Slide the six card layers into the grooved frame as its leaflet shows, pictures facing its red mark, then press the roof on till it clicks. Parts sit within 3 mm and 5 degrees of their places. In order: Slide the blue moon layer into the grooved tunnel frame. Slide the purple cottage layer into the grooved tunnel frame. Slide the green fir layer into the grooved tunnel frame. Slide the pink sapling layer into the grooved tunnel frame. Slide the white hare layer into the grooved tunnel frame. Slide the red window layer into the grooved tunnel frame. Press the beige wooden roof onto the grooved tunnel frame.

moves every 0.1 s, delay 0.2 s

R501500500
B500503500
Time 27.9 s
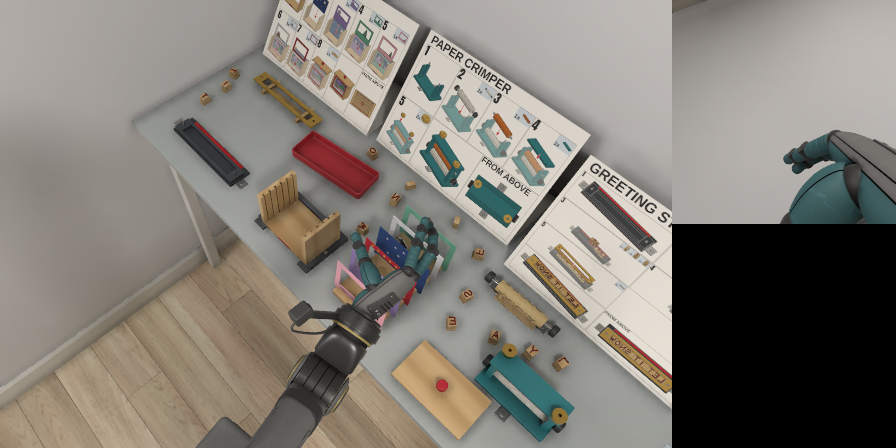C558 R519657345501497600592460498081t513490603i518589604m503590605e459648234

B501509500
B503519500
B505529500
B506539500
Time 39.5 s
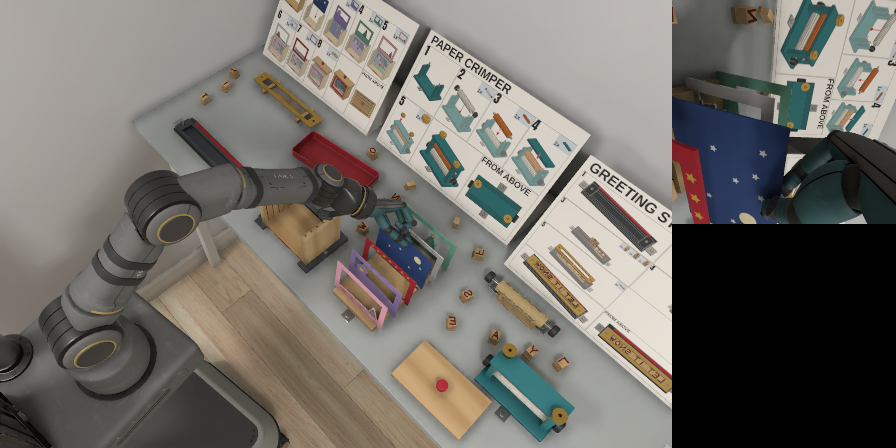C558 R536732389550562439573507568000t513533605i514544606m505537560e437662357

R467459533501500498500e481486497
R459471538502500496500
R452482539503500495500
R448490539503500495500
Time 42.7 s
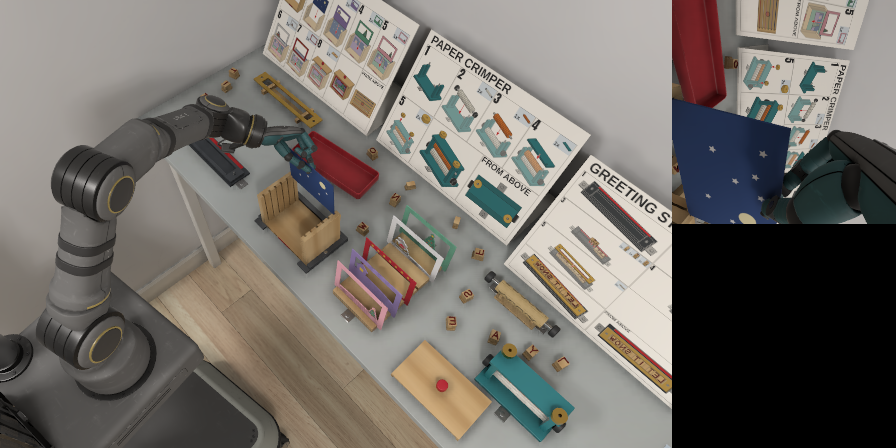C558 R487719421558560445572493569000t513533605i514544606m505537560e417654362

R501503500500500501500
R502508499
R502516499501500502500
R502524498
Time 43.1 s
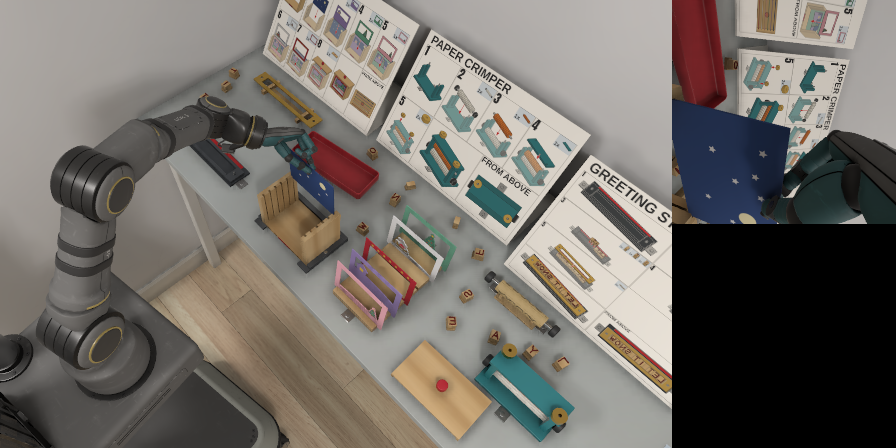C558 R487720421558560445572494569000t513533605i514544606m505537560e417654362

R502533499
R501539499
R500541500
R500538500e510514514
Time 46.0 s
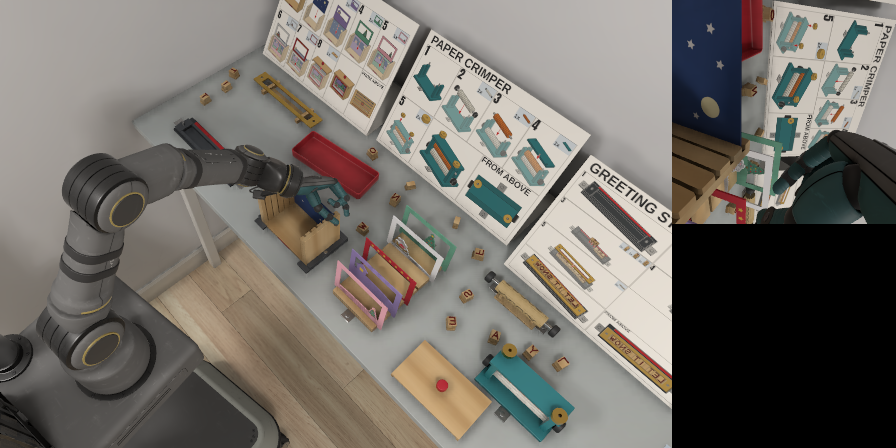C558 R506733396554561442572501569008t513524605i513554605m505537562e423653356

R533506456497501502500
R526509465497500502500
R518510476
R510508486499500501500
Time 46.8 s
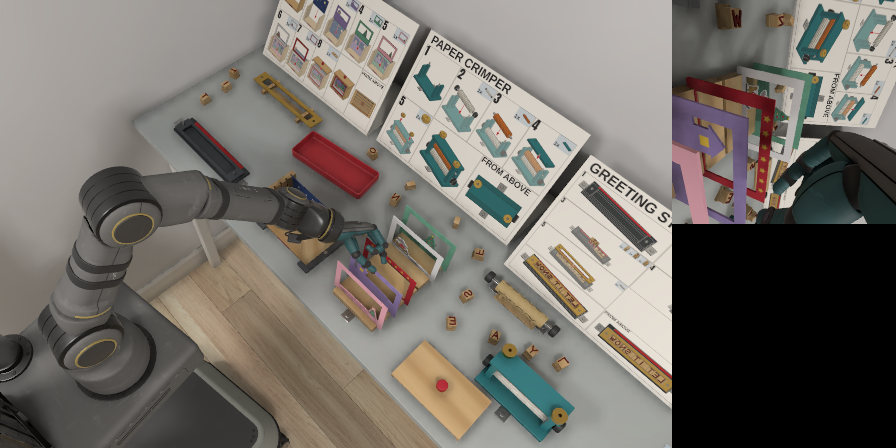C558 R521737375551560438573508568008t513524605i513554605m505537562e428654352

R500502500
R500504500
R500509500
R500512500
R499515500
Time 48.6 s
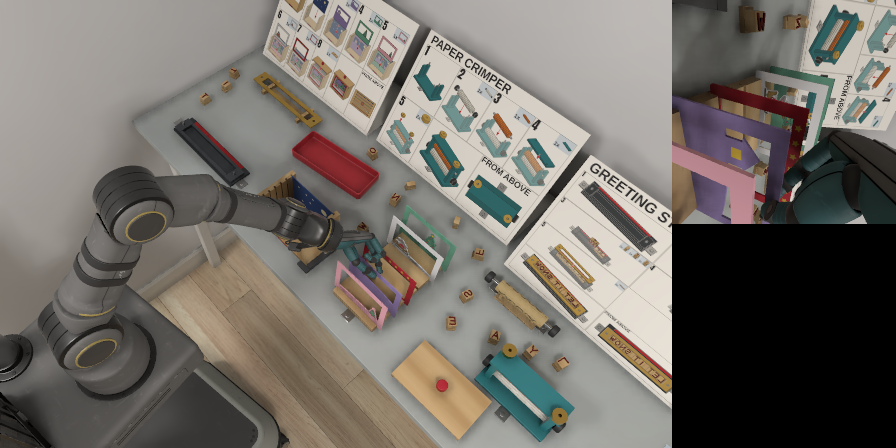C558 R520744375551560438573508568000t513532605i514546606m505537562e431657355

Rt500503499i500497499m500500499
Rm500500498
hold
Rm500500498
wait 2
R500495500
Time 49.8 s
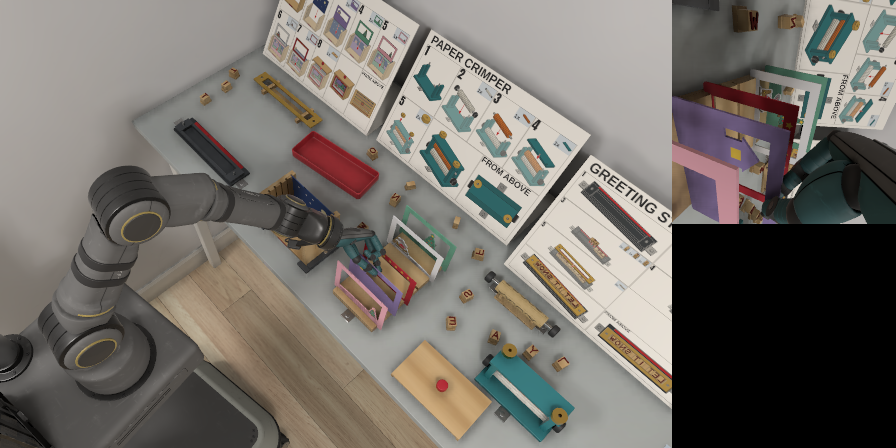C558 R520740375551560438573508568000t513533605i514545606m505537559e428655353

R491444511500500500500
R481448521501500499500
R471459533501500498500
R464470540502500496500
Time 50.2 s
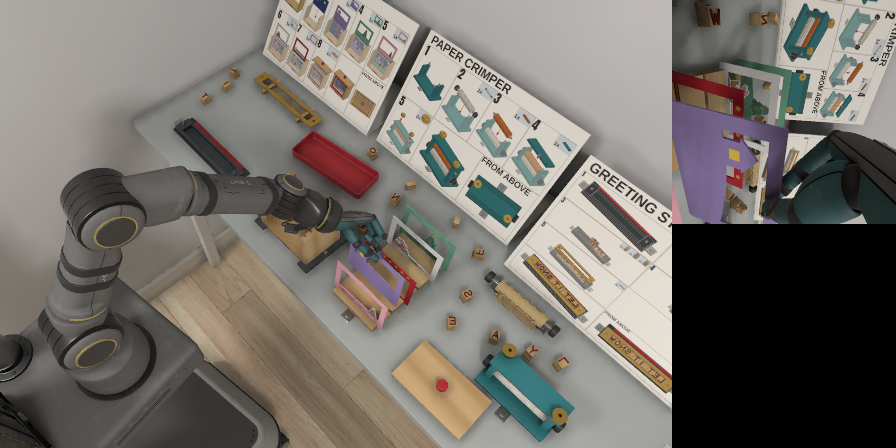C558 R519722377551560438573508568000t513533605i514545606m505537559e421649348

R460482546503500495500
R459490548503501494500
R459496550503501494500
R459499550503500494500
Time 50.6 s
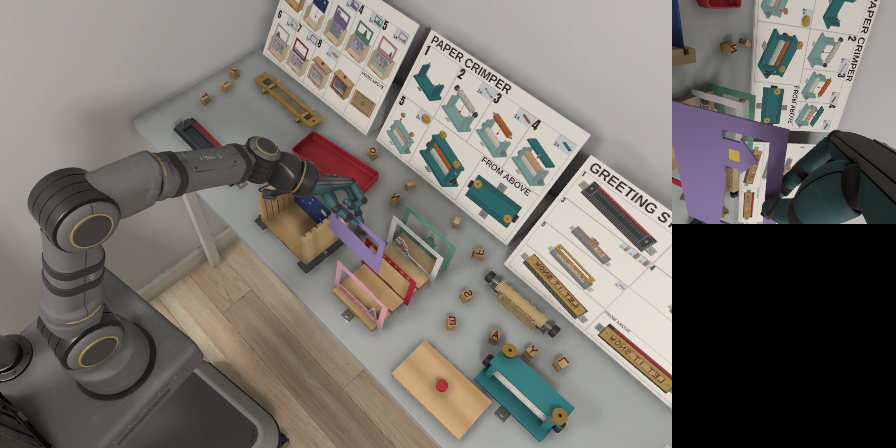C558 R507713390554559440573503568000t513533605i514545606m505537559e415648348

R461501549503500494500
R463502546503500494500
R469504539503500495500
R476505531503500496500
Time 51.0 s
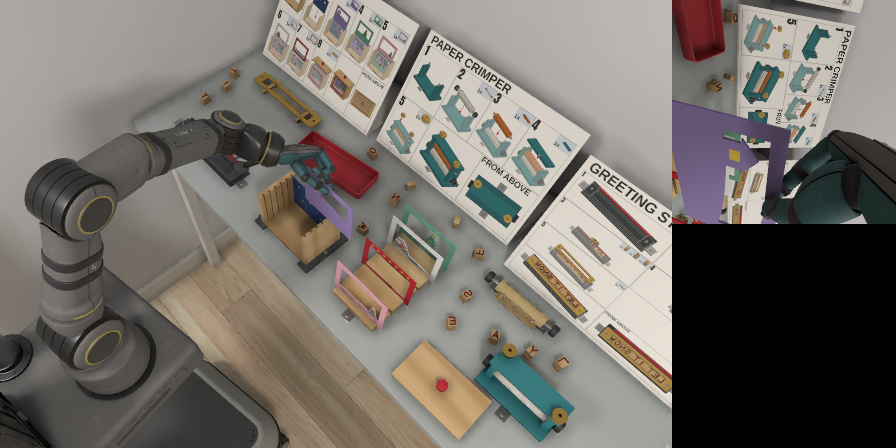C558 R493712407558557442573495568000t513533605i514545606m505537559e414650354

R484507521
R490508514501500498500e504506509
hold
hold
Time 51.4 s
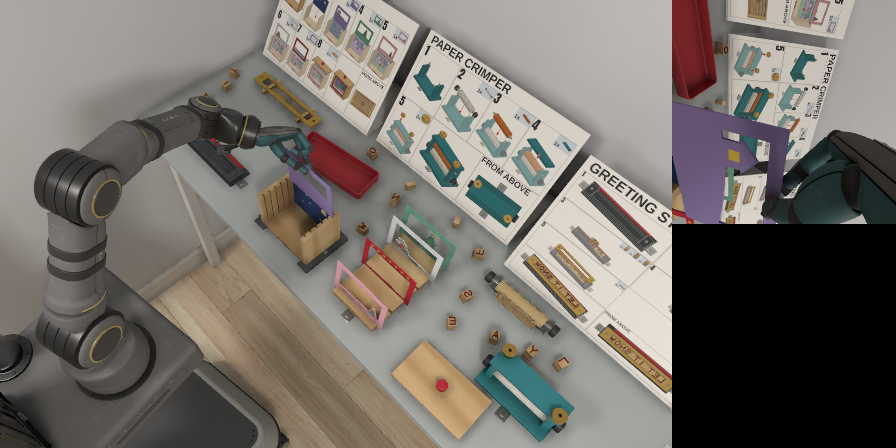C558 R485714417560556443573490568000t513533605i514545606m505537559e414652360

hold
hold
hold
hold
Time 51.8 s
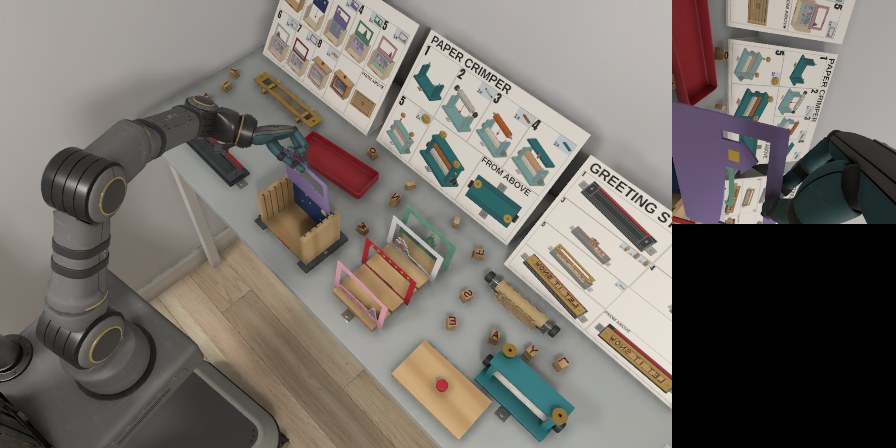C558 R484715418561556443573489568000t513533605i514545606m505537559e415653360

hold
R501500500
hold
hold
R501501500500499501500
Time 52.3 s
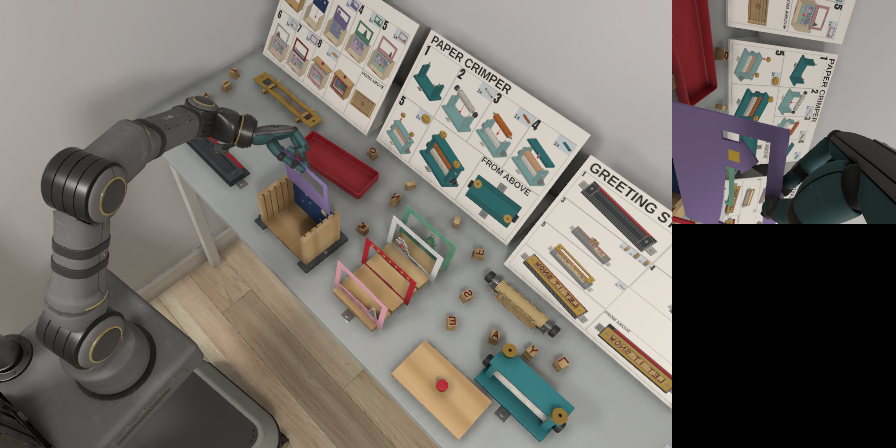C558 R484715418561556443573489568000t513533605i514545606m505537559e415653360

R500503500500498502500
R500503499500498502500
R500503499500498502500
R500504500
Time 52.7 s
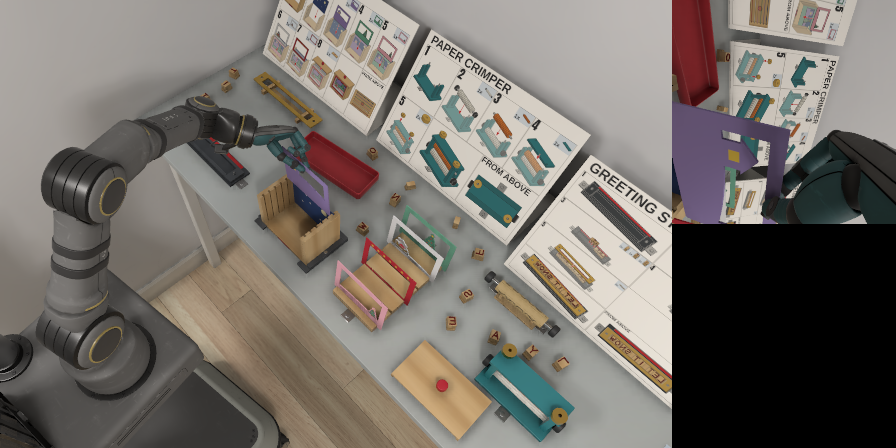C558 R484716418561556444572490569000t513533605i514545606m505537559e415652360

R500506500
R500506501
R499504501501500500500
R500503500502500501500
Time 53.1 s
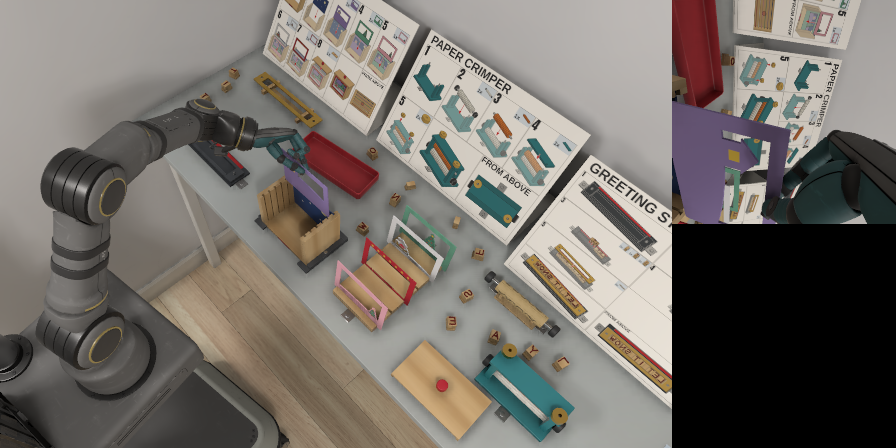C558 R484718418561557445571491570000t513533605i514545606m505537559e415653360

R501504499503500502500
R502503498
hold
hold
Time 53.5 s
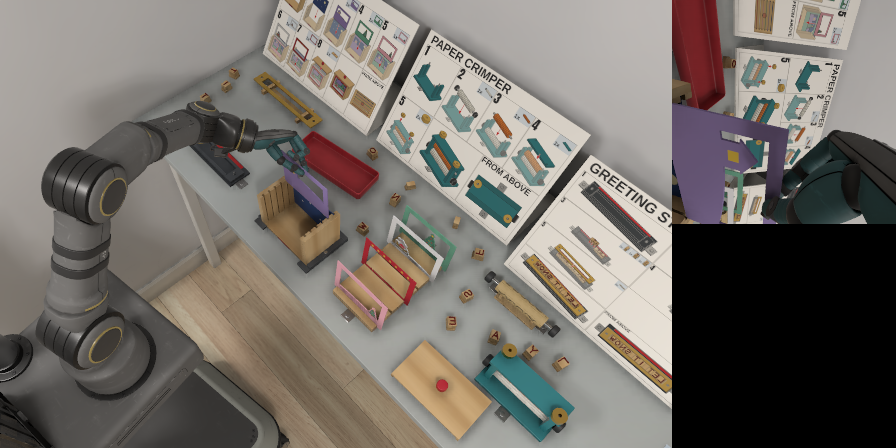C558 R484719418560559446571490569000t513533605i514545606m505537559e415652360

hold
R502503499
R502508498501500501500
R502516498
R502524498502500502500
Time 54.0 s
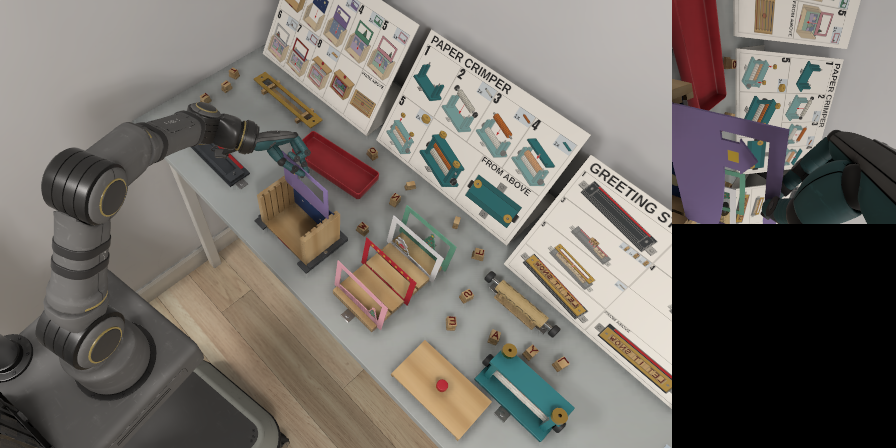C558 R484720418560560447571490569000t513533605i514545606m505537559e415653360

R501533498
R501538499
R500540499
R501537500
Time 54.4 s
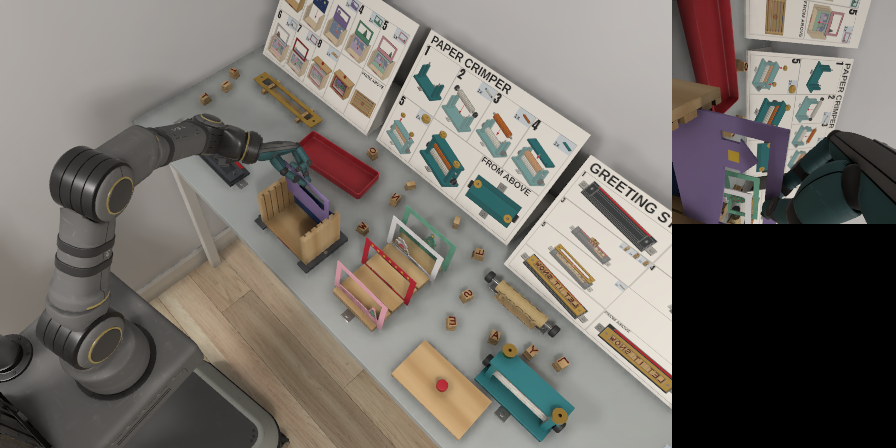C558 R484730418559562448572490569000t513533605i514545606m505537559e417655363

R500530500
R500522500i500498499
R500513500t500501500i500499500
R501507499t500499500i500501500
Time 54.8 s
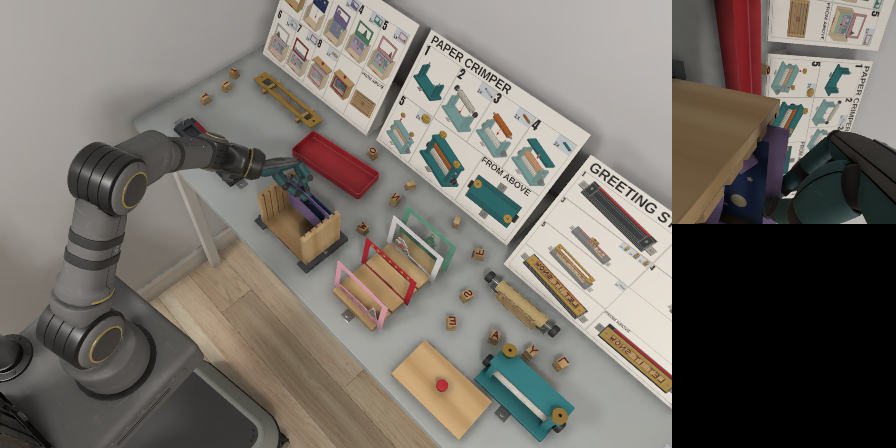C558 R484741418559562448572490569000t513533605i514545606m505537559e419659368

R501499499t500498500i500501500
R501494499t500498500i500502500
R501493499t500497500i499505500
Rt500496500i499509500m500500501
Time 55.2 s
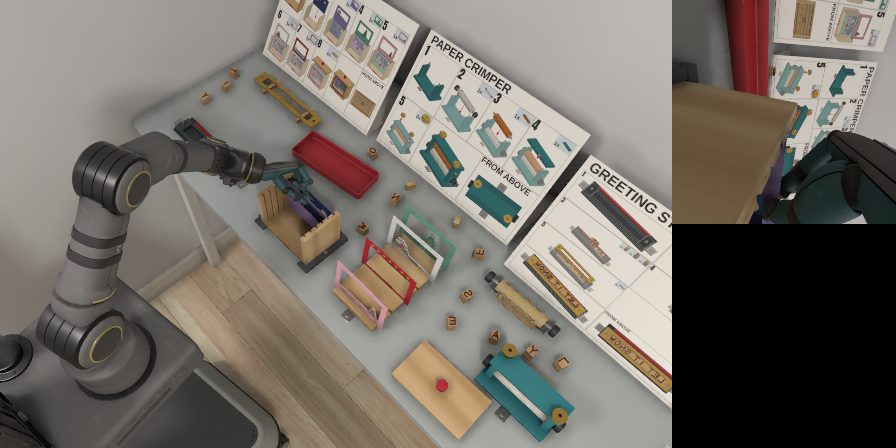C558 R484742418559562448572490569000t513531605i514544606m505537559e420660368

R500498500t500497500i499510499m500500502
Rt500499500i499505499m500500502
Ri500501500
Rm500500501
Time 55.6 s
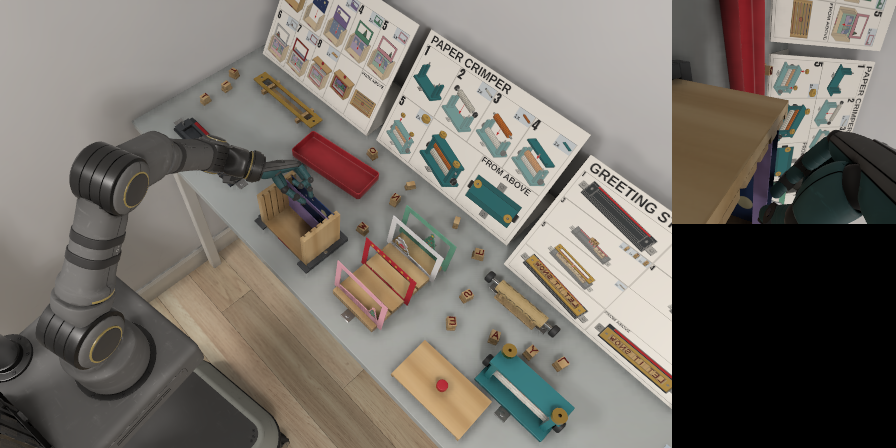C558 R484741418559562448572490569004t512528605i513552605m505537561e419659368

R501496499m500500501
R501490499
R508483498t500496500i499503500
R522477495499500500500
R539478491498500501500i500503500
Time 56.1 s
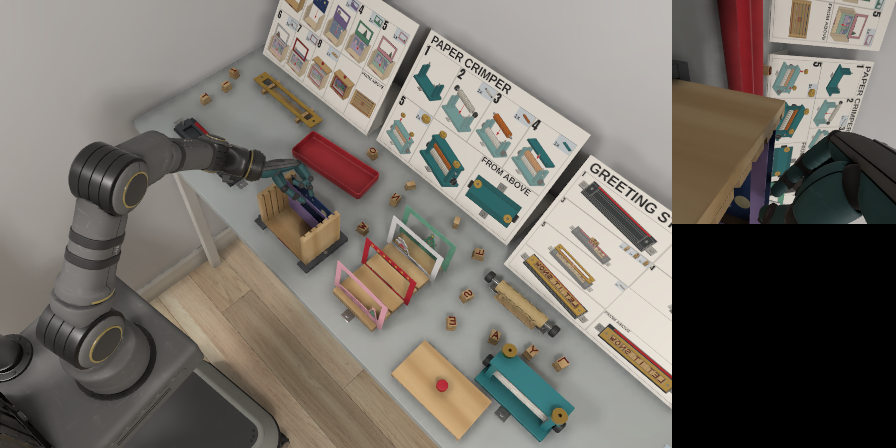C558 R484739418559562448572490569003t513528605i513551606m505537562e419658367

R554486487497501502500
R564494485496501503500
R568499484495501503500
R570500484495500503500
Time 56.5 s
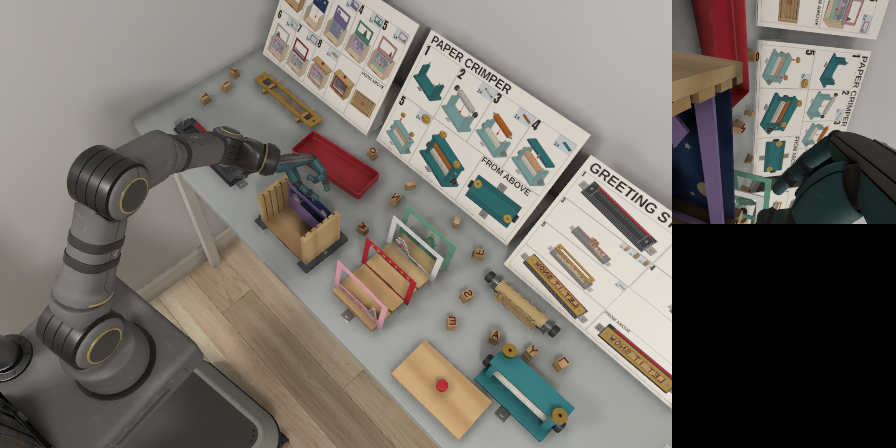C558 R497733415558561446572493569009t512524605i513554606m505537562e423658365

R570500484495500502500
R570500484495500502500
R570500484495500503500
R567502484495500503500
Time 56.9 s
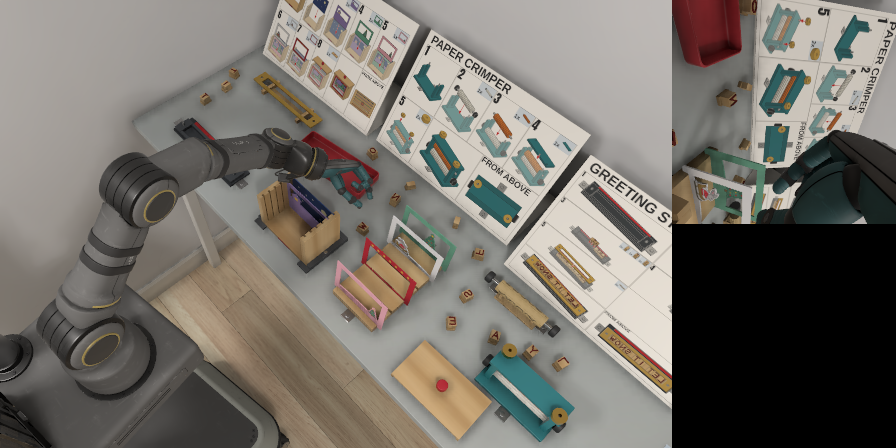C558 R520733409555560441573500568009t512524605i513554606m505537562e433666366

R564505485495500503500
R553509487496500502500
R538511491497499501500
R522510495
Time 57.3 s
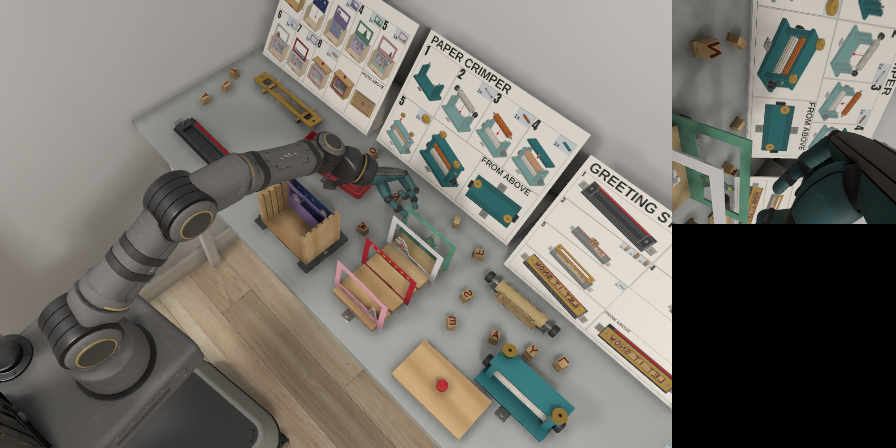C558 R543734404552558437574507567009t512524605i513554606m505537562e446679366

hold
hold
R501500500500500500500
hold
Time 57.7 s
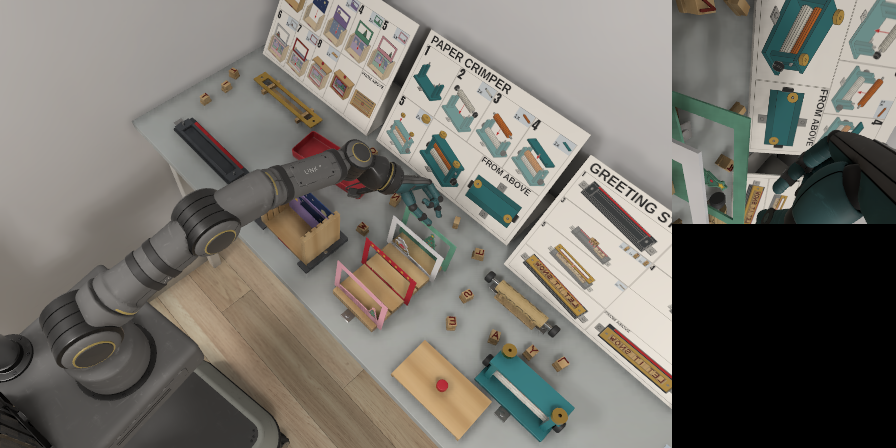C558 R550736402552557437573509568009t512524605i513554606m505537562e449685366

hold
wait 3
R499500500
hold
R499499500
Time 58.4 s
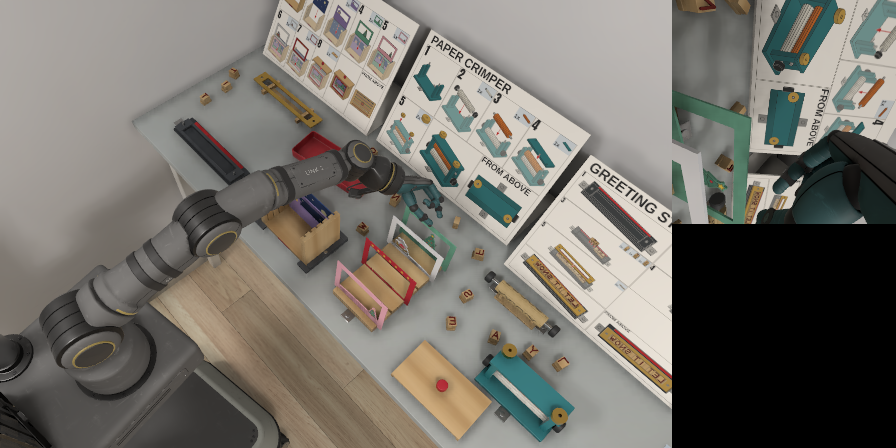C558 R550737402552557436573509568009t512524605i513554606m505537562e449686366

hold
hold
R500501500
R500504499
R499508499
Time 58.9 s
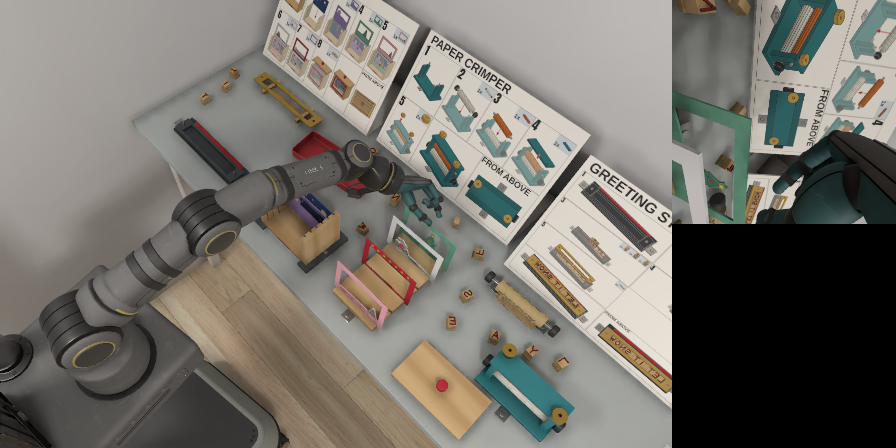C558 R550737403552557436573509568009t512524605i513554606m505537562e449685366

R498512498
R498515499e501503499
R498515499t501502499i500498499e502504499
R499513499t500505499i500496499m500500499
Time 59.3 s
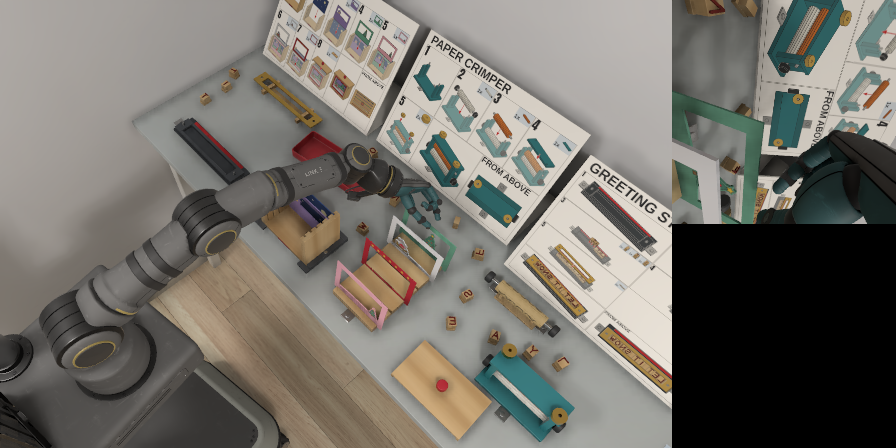C558 R550740402552557436573509568009t512524605i513554606m505537562e449686366

R500508499t500502500i500498500m500499500
R500504500t500502500i500498500m500500499
Rt500501500m500500499
Rt500499500i500501500m500500501
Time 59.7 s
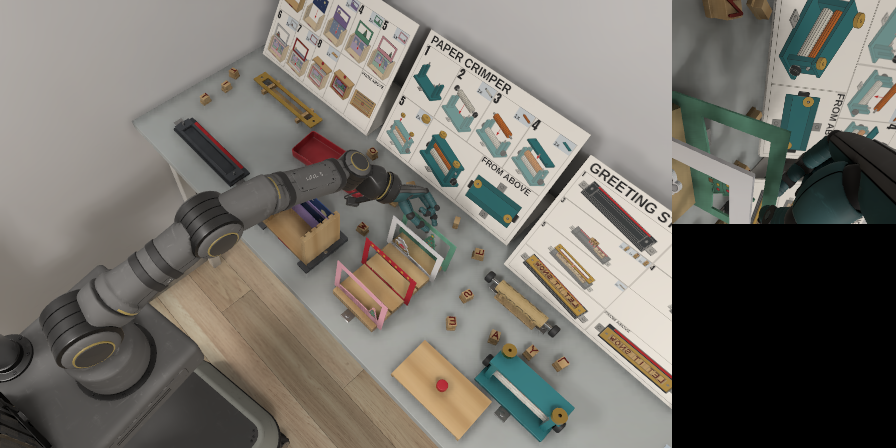C558 R549744402552557436573509568004t513527604i513552605m505536562e450687366

Rt500501500i500498500m500500501
Rt500504500i500496500
hold
Rt500504500i501495500
Rt500504500i501496500
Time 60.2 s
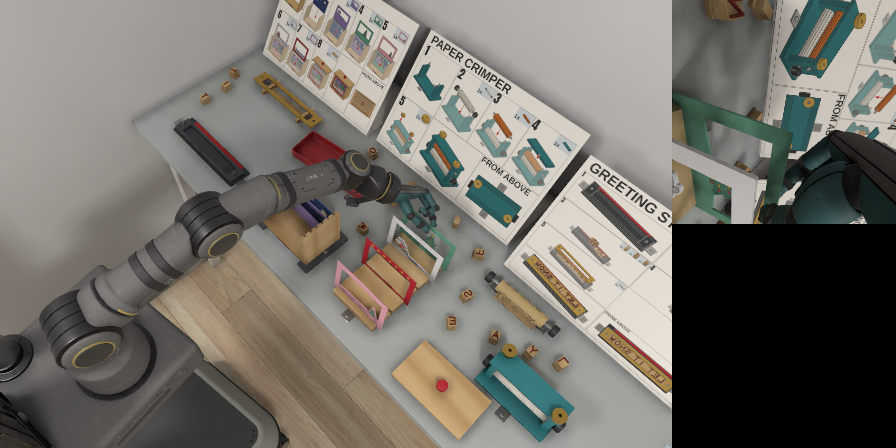C558 R549744402552557436573509568000t513530604i513548605m505536562e450687366

Rt500504500i501495500
Rt500504500
R500500499t500502499i500497499
Rm500500498
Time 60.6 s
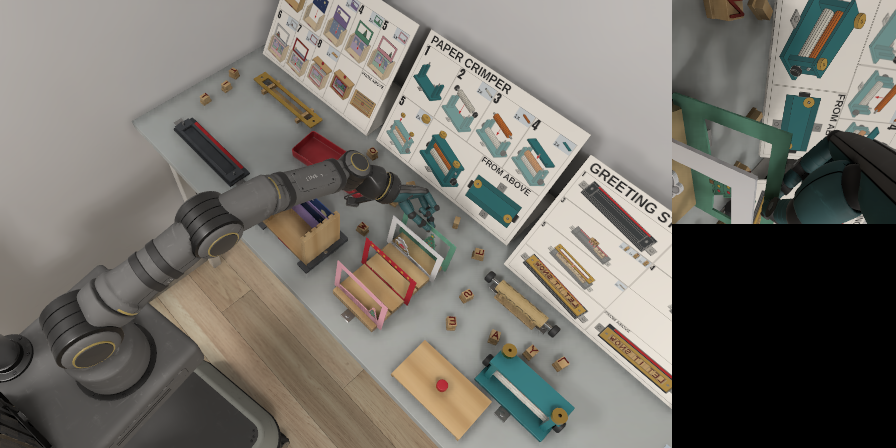C558 R549744402552557436573509568000t513533605i514545606m505537562e450687366

hold
Ri500500499m500500498
hold
hold
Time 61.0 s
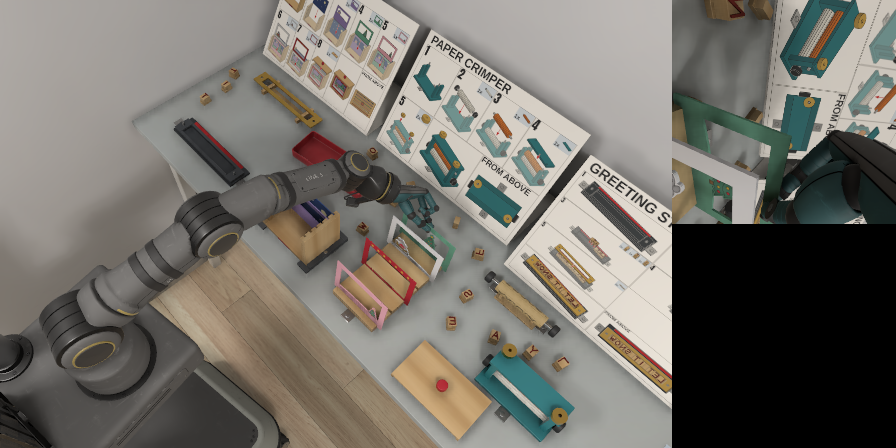C558 R549744402552557436573509568000t513531605i514542605m505537560e450687366

R500494500
R500487500
R500476500
R500466500
R499454501
R497444504
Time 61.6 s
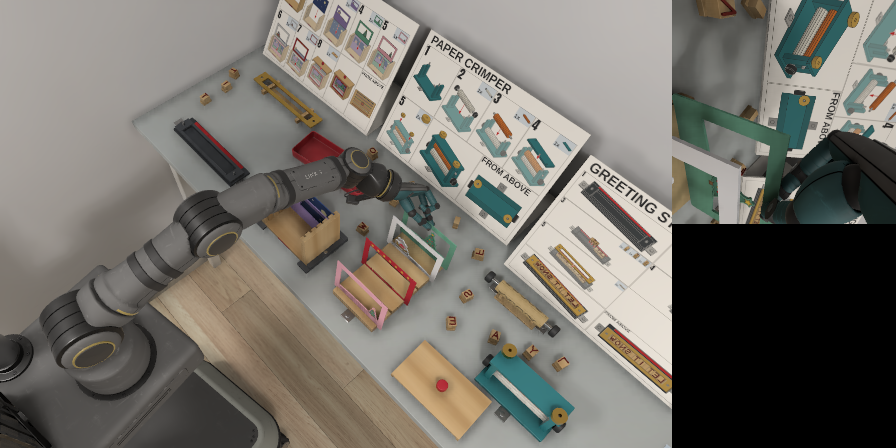C558 R549739402552557436573509568000t513531605i514542605m505537560e449684365

R487443513501500499500
R476449523501500498500
R462461530502500497500
R451473531502500496500
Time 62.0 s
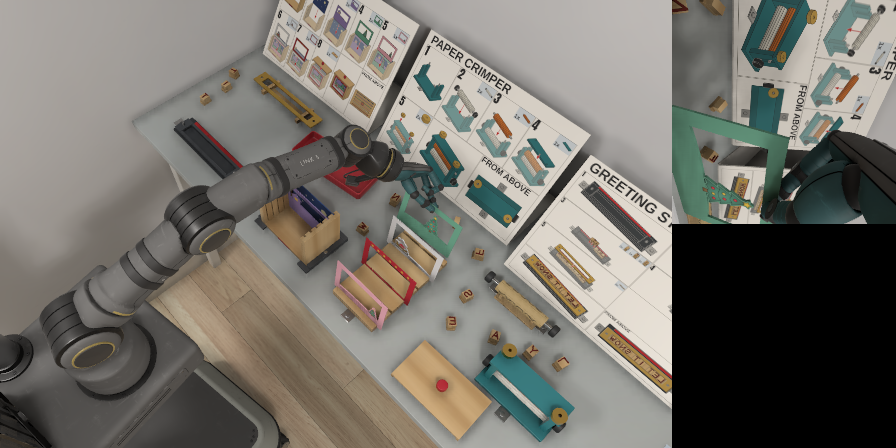C558 R547721404552557437573508568000t513531605i514542605m505537560e445678364

R442485525503500495500
R437492518503500495500e465464496
R434497511503500495500e465465492
R433499507503500495500
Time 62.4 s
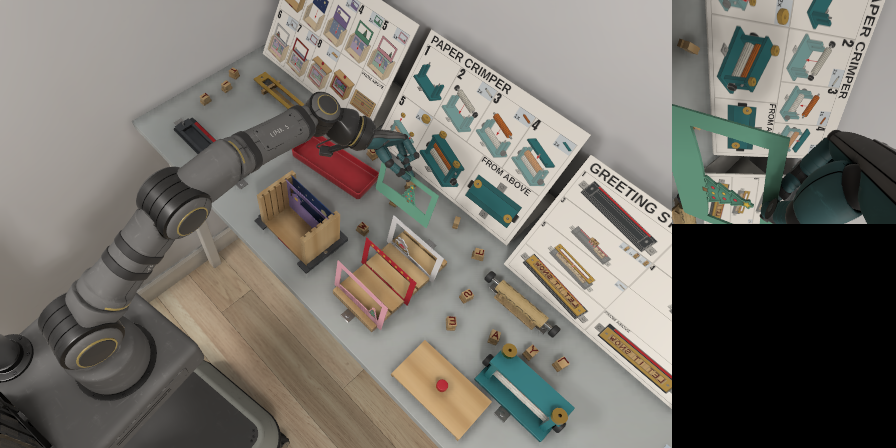C558 R531712414556556439573502568000t513531605i514542605m505537560e435667365

R432500504503501496500
R432501501503501496500
R433502499502501496500
R437503498502501496500
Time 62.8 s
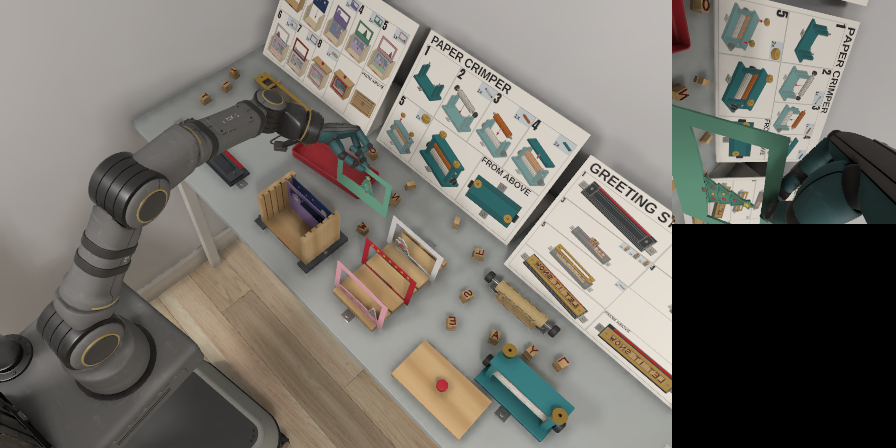C558 R508712417559555441573495569000t513531605i514542605m505537560e423656362

R446505498502501497500
R458506497501501498500
R471507498501501499500
R481506498
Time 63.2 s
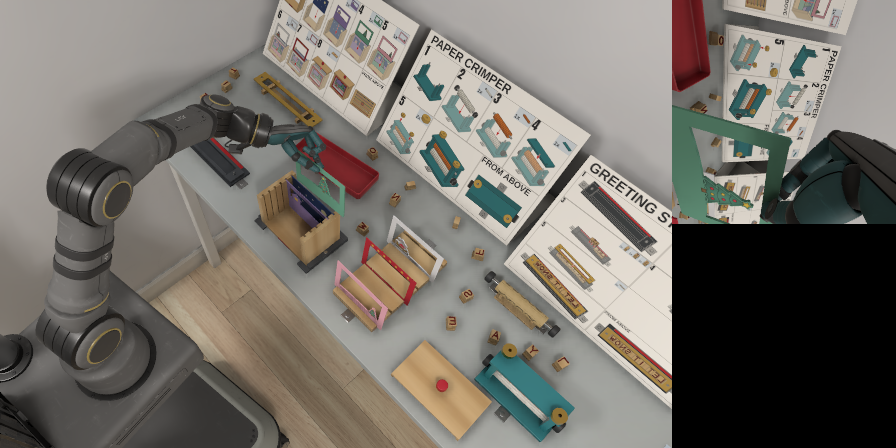C558 R488713416562554442573490568000t513531605i514542605m505537560e415652359

R490504499500500499500
R496502499
R499501499500500500500
hold
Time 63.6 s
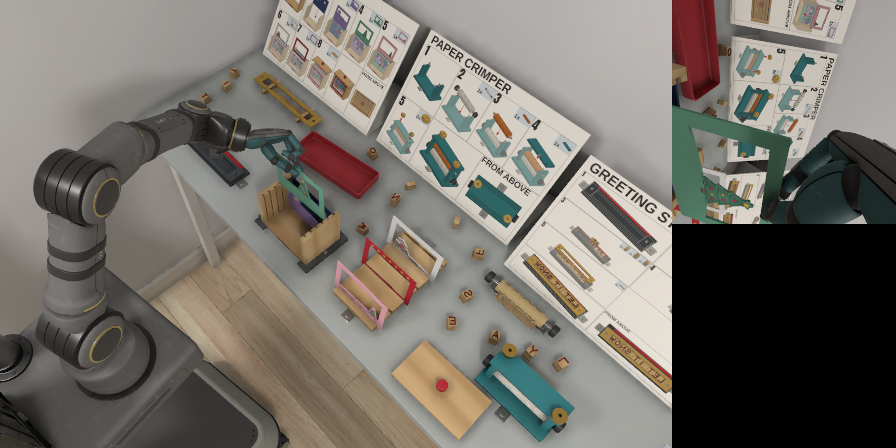C558 R481715416562553443572489568000t512531605i514542605m505537560e413651358

R501500500
hold
R501501501500501500500
R501502501500503499500
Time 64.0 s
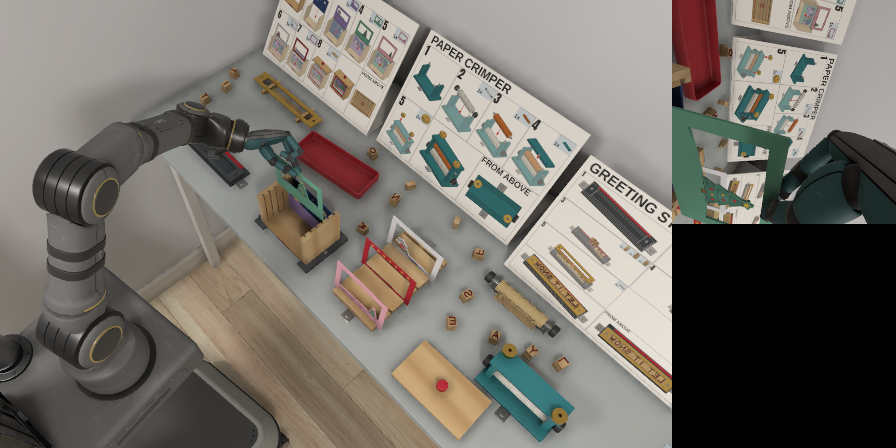C558 R481715416562553443573489568000t512531605i514542605m505537560e413651358

R501503502501503499500
R501503502501503499500
R501503501
R501505500
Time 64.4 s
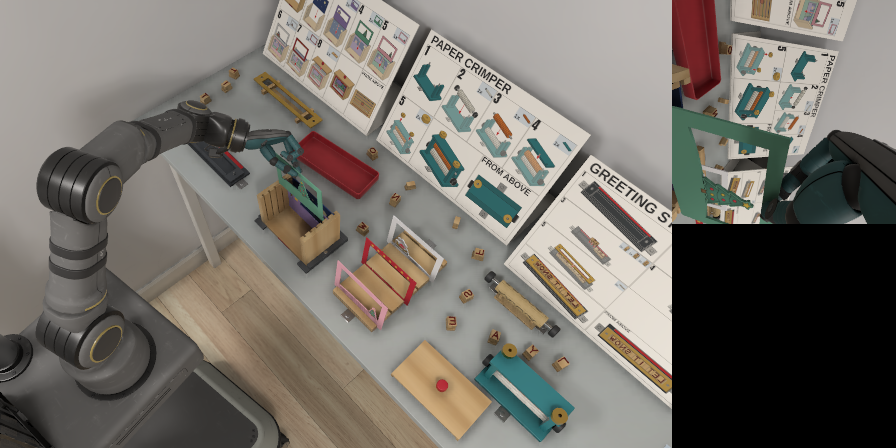C558 R481716416561553441574488566000t512531605i514542605m505537560e414652360

R500505500
R499505501
R500504501
R501504500502500502500
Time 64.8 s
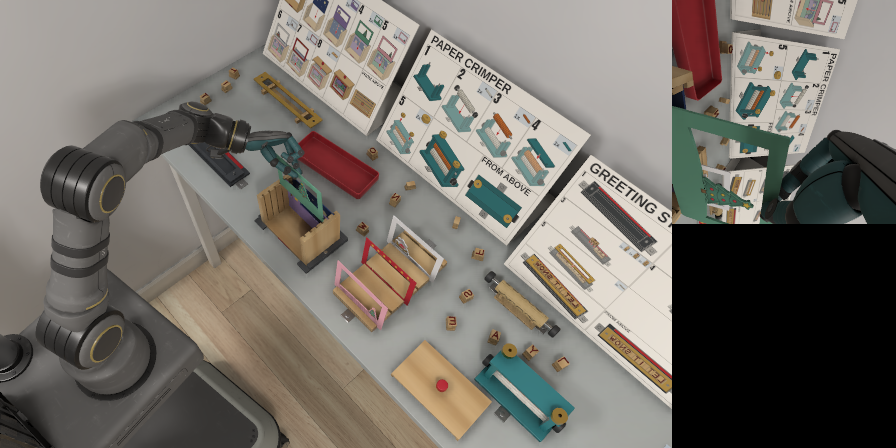C558 R481717416560553441575487565000t512531605i514542605m505537560e414653361

R502504498
R502502498502500502500
hold
hold
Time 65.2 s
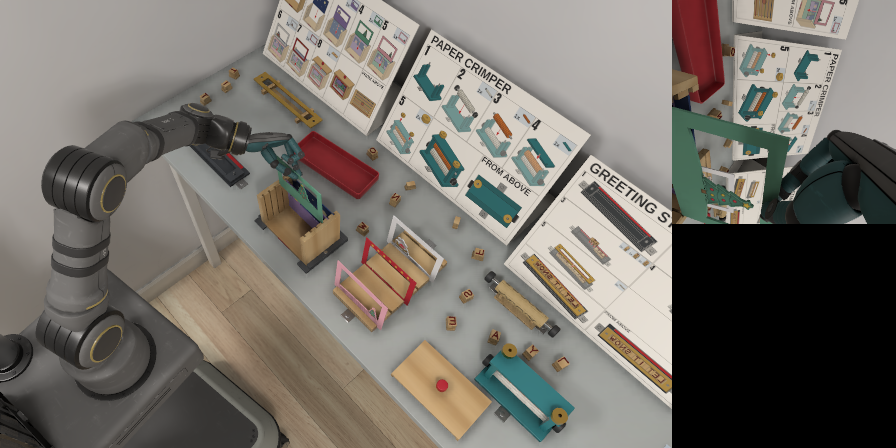C558 R481719416560555442575487565000t512531605i514542605m505537560e414653361

hold
hold
hold
R501500499
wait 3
R502503499
R502508499501500501500
R502517499
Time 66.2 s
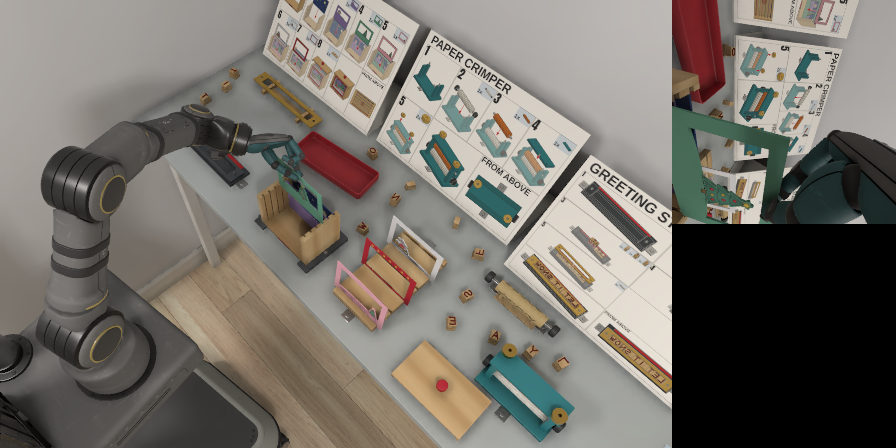C558 R481719416559556442575487565000t512531605i514542605m505537560e414653361

R501524499
R501533499501500500500
R501538499
R501540499
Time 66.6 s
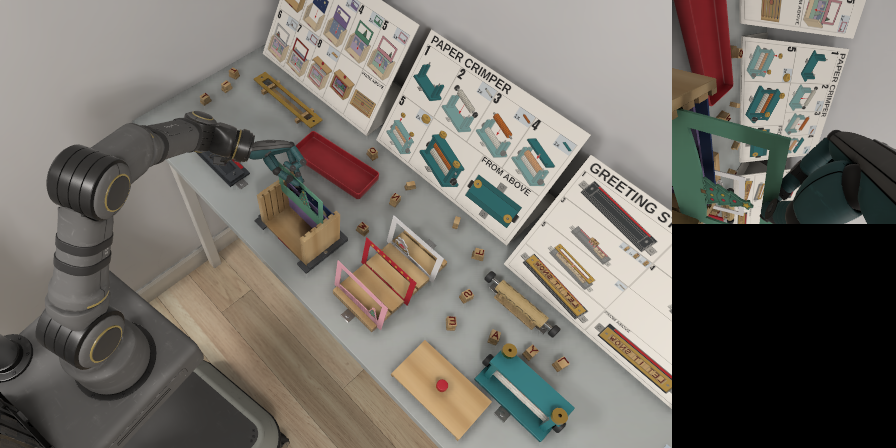C558 R481726416559557442575487565000t512531605i514542605m505537560e416655363

R501538499
R501530499
R500522500t501503499i500501500m500500499
R500513500t500501500
